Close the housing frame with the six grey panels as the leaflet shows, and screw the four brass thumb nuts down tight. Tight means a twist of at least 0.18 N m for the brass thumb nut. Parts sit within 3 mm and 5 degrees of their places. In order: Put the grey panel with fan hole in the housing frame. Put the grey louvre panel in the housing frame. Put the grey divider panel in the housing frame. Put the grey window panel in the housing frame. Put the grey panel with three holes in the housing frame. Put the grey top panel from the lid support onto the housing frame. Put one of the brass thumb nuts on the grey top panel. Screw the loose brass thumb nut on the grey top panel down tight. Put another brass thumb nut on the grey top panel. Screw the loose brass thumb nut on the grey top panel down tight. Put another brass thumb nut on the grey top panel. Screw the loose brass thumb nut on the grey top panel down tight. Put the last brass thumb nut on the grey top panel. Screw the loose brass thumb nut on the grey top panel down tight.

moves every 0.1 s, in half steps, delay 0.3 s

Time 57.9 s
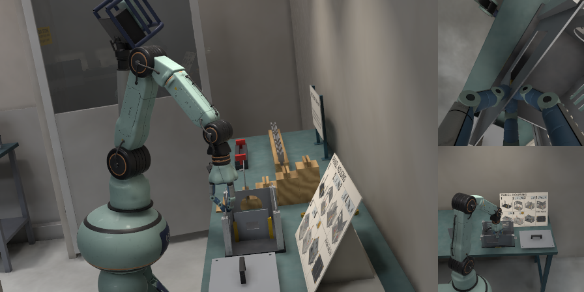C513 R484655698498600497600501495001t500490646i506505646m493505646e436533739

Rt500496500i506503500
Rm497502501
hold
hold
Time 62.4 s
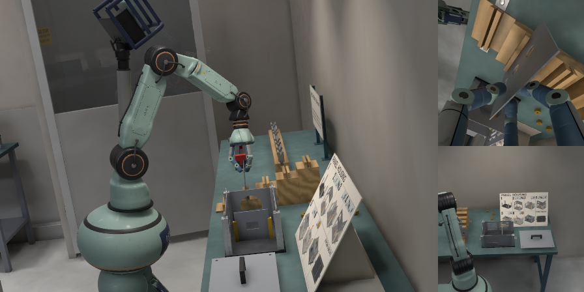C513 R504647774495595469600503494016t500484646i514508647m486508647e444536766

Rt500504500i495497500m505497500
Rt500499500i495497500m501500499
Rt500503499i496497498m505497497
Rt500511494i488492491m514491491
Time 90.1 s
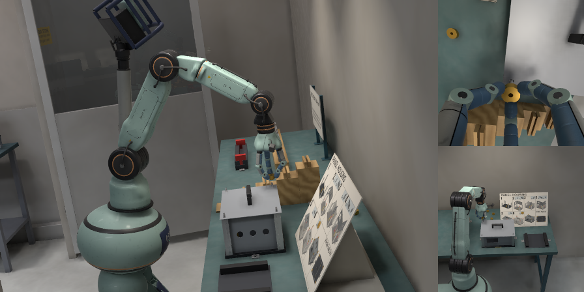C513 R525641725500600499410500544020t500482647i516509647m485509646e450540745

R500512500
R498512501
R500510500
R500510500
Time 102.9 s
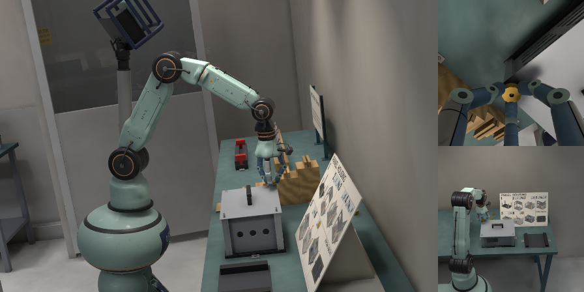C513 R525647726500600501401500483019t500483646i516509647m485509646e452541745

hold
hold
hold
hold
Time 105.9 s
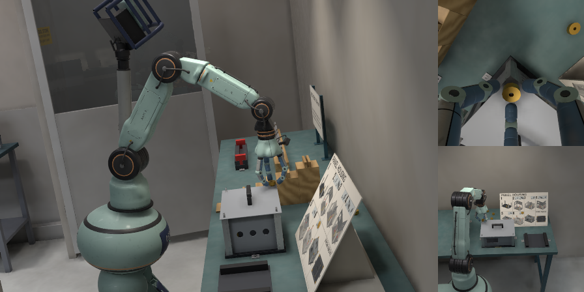C513 R524646726500600500522500402035t500475646i522513646m478513647e452541745

R500500500501392502500
R500500500501390502500
R500500500500390500500
R500500500500392500500
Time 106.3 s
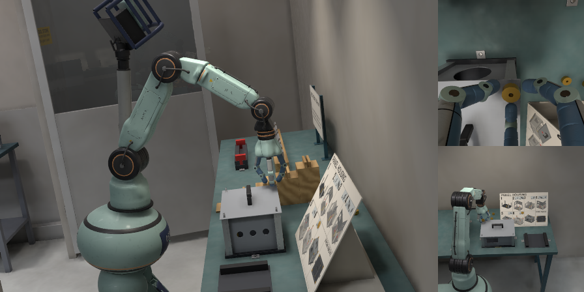C513 R525646726500600499587500451035t500475646i522513646m478513647e452541745

R500500500500392500500
R500500500500390500500
R500500500500390500500
R500500500500390500500
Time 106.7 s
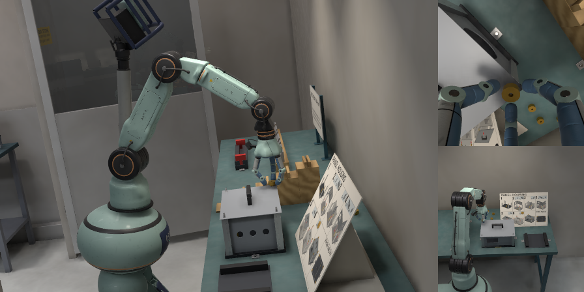C513 R524646726500600500595500532035t500475646i522513646m478513647e452541745

R500500500500392500500
R500500500500392500500
R500500500500390500500
R500500500500390500500
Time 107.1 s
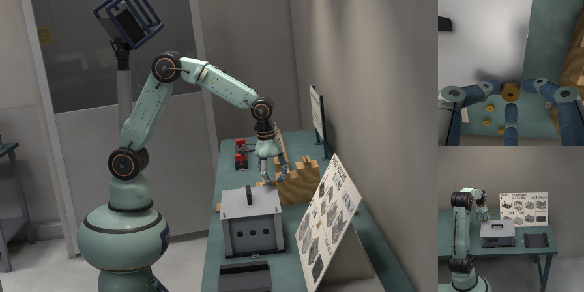C513 R525646726500600500539500592035t500475646i522513646m478513647e452541745

R500500500498390501500
R500500500498390501500
R500500500500392500500
R500500500500412500500
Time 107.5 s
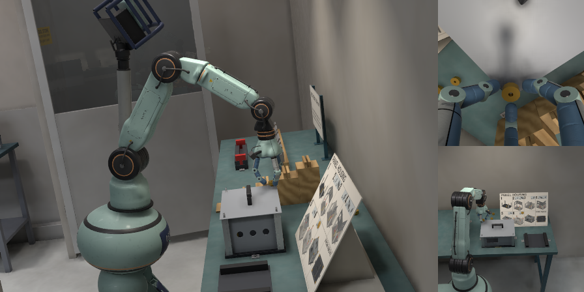C513 R525646726500600500458500591035t500475646i522513646m478513647e452541745

R500500500500456500500
R500500500500488500500
hold
Rt500504500i496498500m504497500
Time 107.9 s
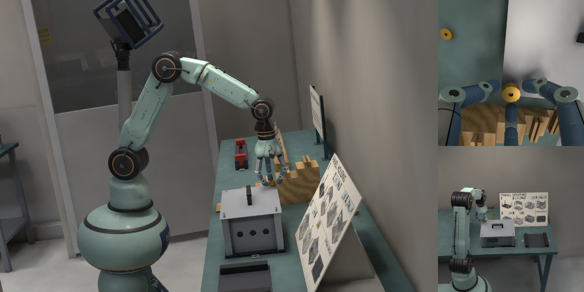C513 R525646726500600499409500542035t500475646i522513646m478513647e452541745

hold
Rt500504500i496498500m504497500
Rt500504500i496498500m504498500
Rt500504500i496498500m504498500
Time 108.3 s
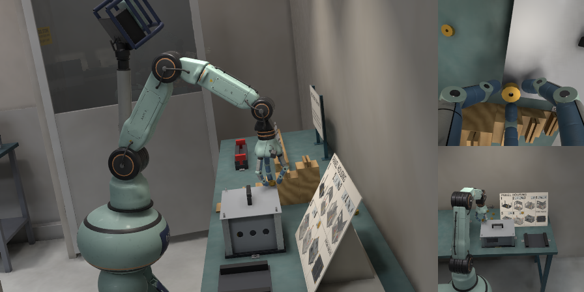C513 R525646726500600499409500541029t500477646i520512646m481511647e452541745

Rt500504500i496497500m504498500
Rt500501500i498499499m502499499
Rt500505498i492495496m508495496
Rt500510495i486492492m514492492
Rt500512494i484491491m516491491
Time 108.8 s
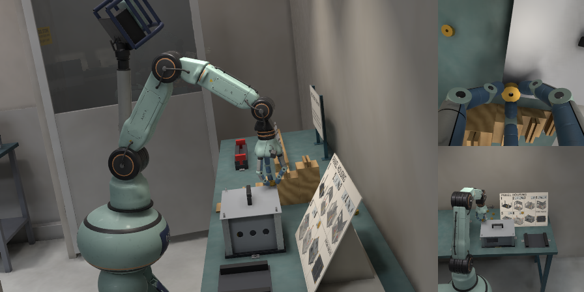C513 R524646726500600499409500541021t500481646i516510646m484509647e452541745

R500500500500512500500
R500500500500540500500
R500500500500568500500
R500498500500590500500
R500498500500604500500
R500500500500608500500
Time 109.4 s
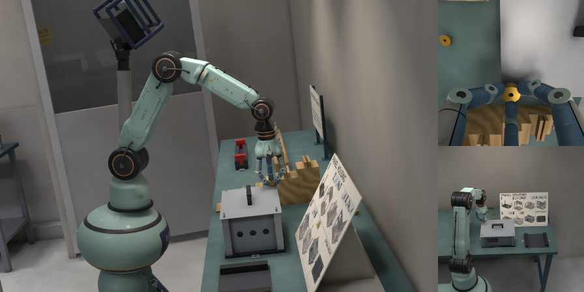C513 R525646726500600499424500565020t500482646i516509646m485509646e452541745

R498500501500612500500
R498498501500610500500
R500498500500610500500
R500498500500610500500
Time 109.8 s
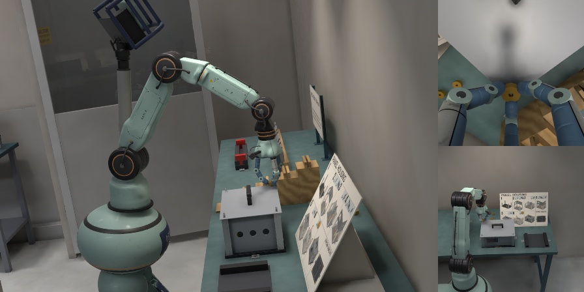C513 R524646726500600500495500600020t500482646i516509646m485509646e452541745

R498498501500608500500
R498498501500610500500i484493492m515490491
R500498500500610500500
R498498501500610500500
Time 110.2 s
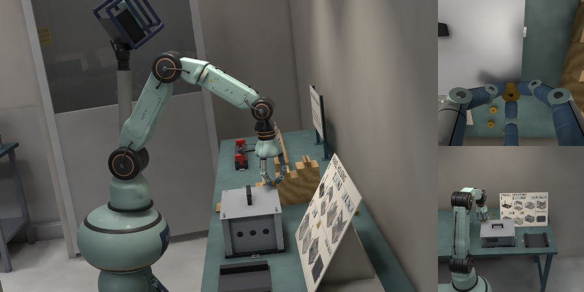C513 R525646726500600500571500571020t500482646i516509646m485509646e452541745

R498498501500610500500
R500498500500608500500
R500498500500610500500
R498498501500610500500
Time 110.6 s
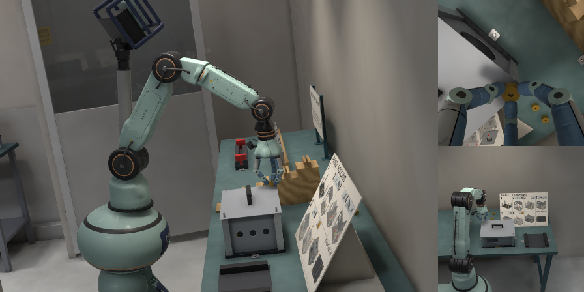C513 R524646726500600500600500505020t500482646i515509646m485509646e452541745

R498498501500610500500
R498498501500608500500
R498498501500608500500
R498498501499612498500
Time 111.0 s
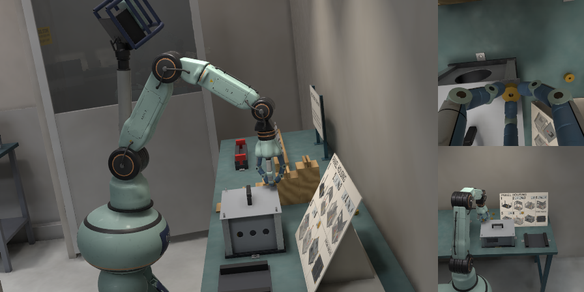C513 R525647726500600500570500429020t500482646i516509646m485509646e452541745

R498498501499612498500
R498498501500610500500
R500498500500608500500
R501498502500610500500
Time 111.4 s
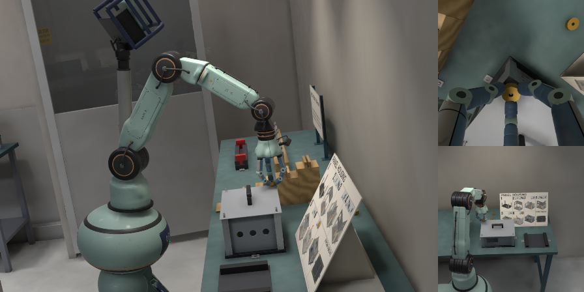C513 R524647726500600500494500400020t500482646i516509646m485509646e452541745

R499498503500610500500
R498498501500610500500
R500498500500602500500
R500498500500586500500
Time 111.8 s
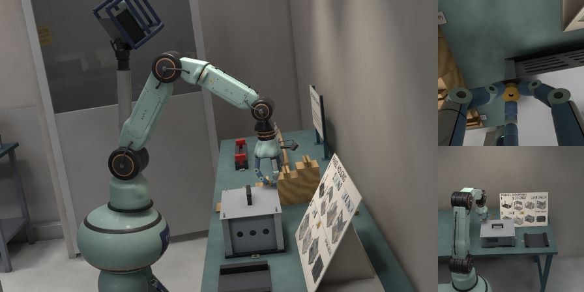C513 R525647726500600500422500437020t500482646i516509646m485509646e452541745

R498498501500558500500
R501498502500528500500
hold
hold
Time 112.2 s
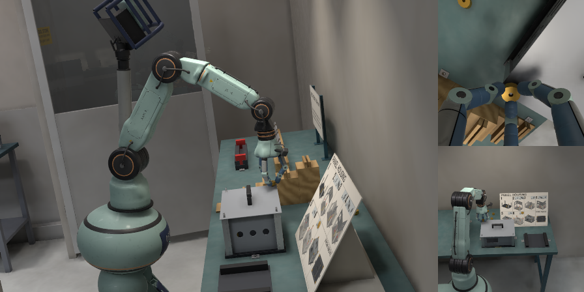C513 R524647726500600500400500502020t500482646i516509646m485509646e452541745

Rt500509496i487494494m512491494
Rt500503499i495498498m505497498
Rt500499500i501500500m499500500
Rt500497500i502501500m498501500
Rt500495500i504502500m496502500
Rt500494500i504503500m494503500
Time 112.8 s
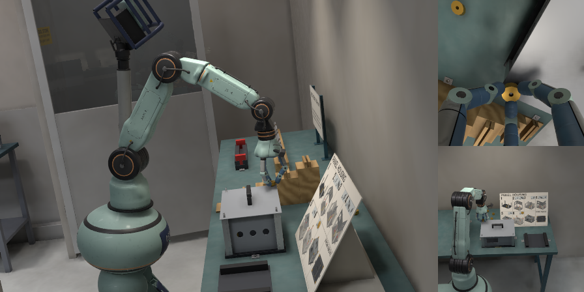C513 R525646726500600500400500509022t500481646i517510647m484509647e452541745

hold
Rt500498500i502501500
R497500499500498500500
R498502501500490500500
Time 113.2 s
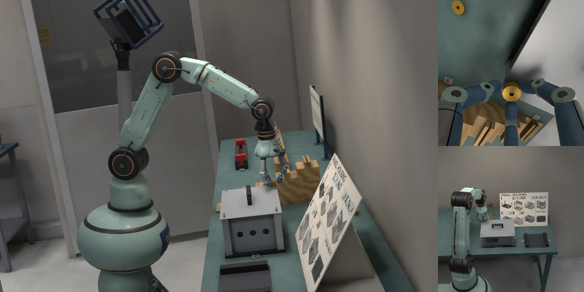C513 R525646726500600500400500509032t500476646i521512647m480512647e452541745

R500502500500476500500
R500502500500442500500
R500500500500410500500
R500500500500396500500
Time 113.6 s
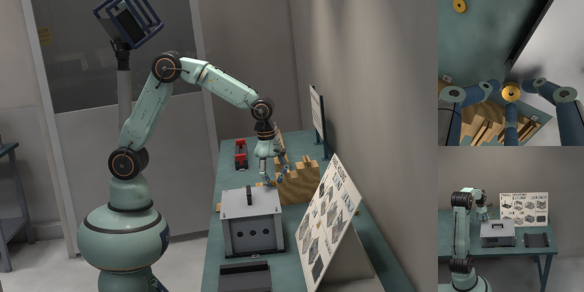C513 R524647726500600500400500503035t500475646i522513647m478513647e452541745

R500500500500392500500
R500500500500392500500
R500500500500390500500
R500500500500390500500
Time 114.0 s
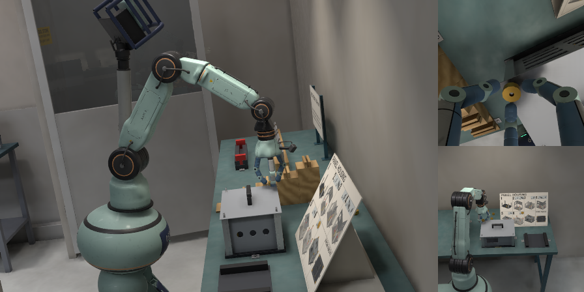C513 R524647726500600500420500440035t500475646i522513647m478513647e452541745

R500500500500390500500
R500500500500392500500
R500500500500390500500
R500500500501390502500
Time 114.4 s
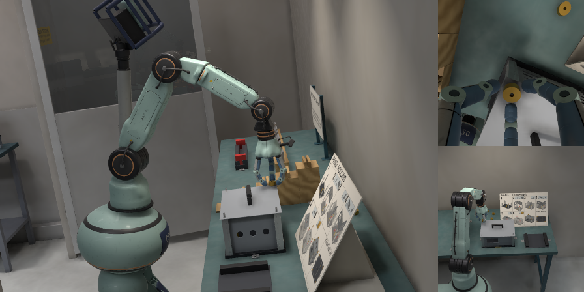C513 R524647726500600500492500400035t500475646i522513647m478513647e452541745

R500500500501392502500
R500500500500390500500
R500500500500390500500
R500500500500390500500
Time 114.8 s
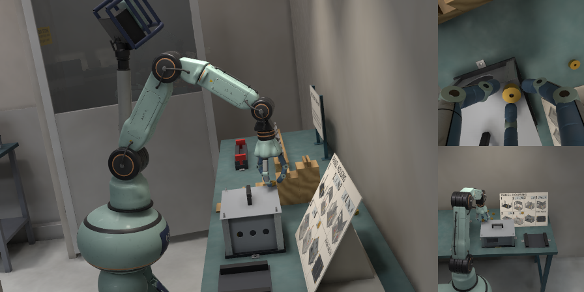C513 R524647726500600500568500427035t500475646i522513647m478513647e452541745

R500500500500392500500
R500500500500390500500
R500500500500390500500
R500500500500392500500
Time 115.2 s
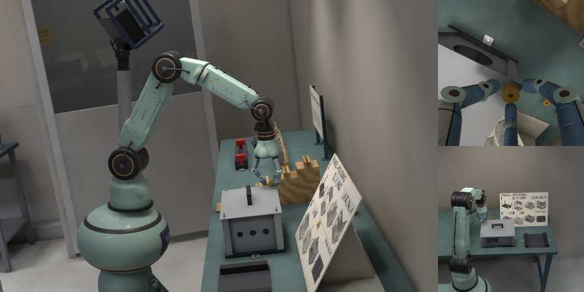C513 R524647726500600500600500502035t500475646i522513647m478513647e452541745

R500500500500392500500
R500500500500390500500
R500500500500390500500
R500500500500390500500
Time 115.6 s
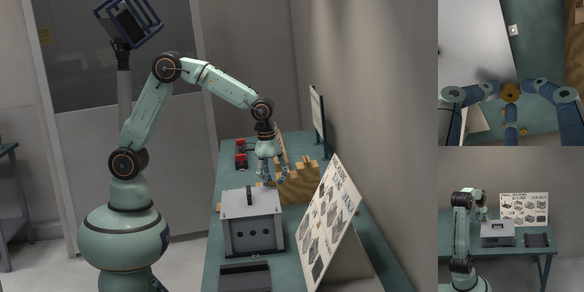C513 R524647726500600500566500576035t500475646i522513647m478513647e452541745

R500500500500392500500
R500500500500392500500
R500500500500390500500
R500500500499390498500
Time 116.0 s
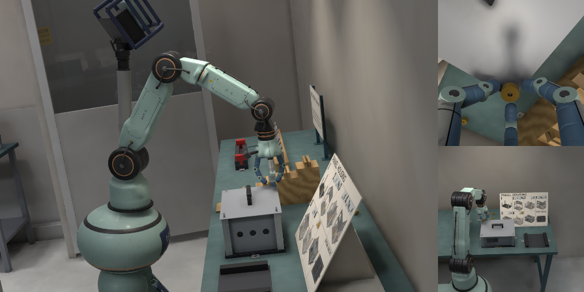C513 R524647726500600500478500598035t500475646i522513647m478513647e452541745

R500500500499396498500
R498500501500436500500
R500500500500478500500
R500500500500496500500
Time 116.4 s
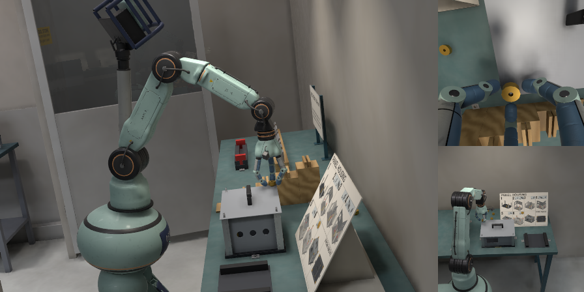C513 R525647726500600500418500558035t500475646i522513647m478513647e452541745

Rt500504501i496498500m505497500
hold
Rt500505500i495497500m505497500
Rt500506500i495497500m505497500
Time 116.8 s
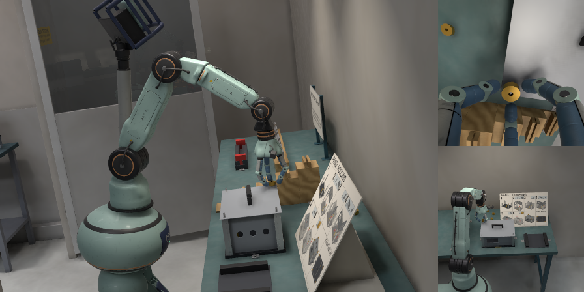C513 R524647726500600500409500541035t500475646i522513647m478513647e452541745

Rt500506500i495497500m505497500
Rt500501500i498499500m505497500
Rt500504498i495497498m504498498
Rt500509495i489494494m510494494
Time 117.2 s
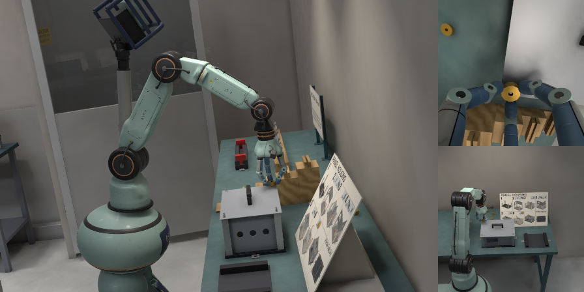C513 R524647726500600500409500541023t500480647i517510647m484509647e452541745

R500502500500502500500t500511495i487492493m512493493
R500500500500526500500i488493493
R500500500500554500500
R500500500500580500500
R500500500500600500500
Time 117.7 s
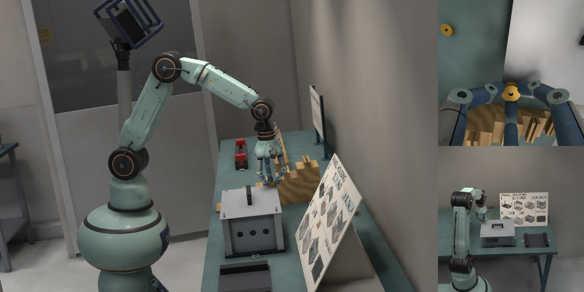C513 R524647726500600500409500541020t500482647i516509647m485508647e452541745

R500500500500608500500t500512495i486492493m513492493
R498500501500608500500t500513494i485491492m515491491
R498500501500610500500t500514494i484490491m516491491
R497500499501612502500m516491490
